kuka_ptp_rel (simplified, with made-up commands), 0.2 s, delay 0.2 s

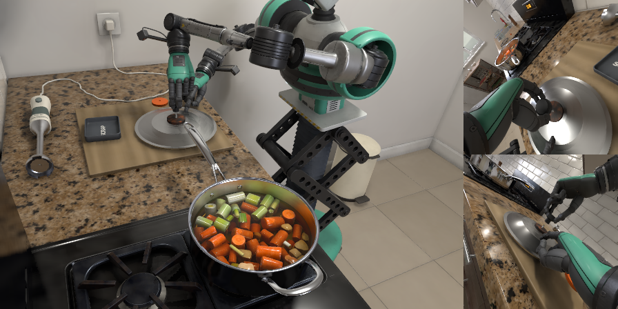R joints 7 65 -21 137 -140 32 -160, 429 -114 926, 35 30 -89, 68 57 47, 0, tips 33 79 94, 29 110 121, 5 40 64, -10 37 58, -22 38 54. L joints 110 -3 -100 69 83 -115 139, 512 -20 1018, 0 1 -100, -27 -96 0, 32, tips 16 -23 124, 23 -70 125, 6 -69 124, -10 -43 56, -22 -42 51. Torso joints 250. Base. Camera 800 932 1521, -38 -73 -57, -91 42 7

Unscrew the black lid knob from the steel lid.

R: PTP_REL {A1 0.06, A2 -0.03, A3 -0.04, A4 -0.03, A5 0.02, A6 0.02, A7 -0.02}
R: SET_index({index_x 0.6, index_y 2.1, index_z 0.6})
L: GRIP(16.8)
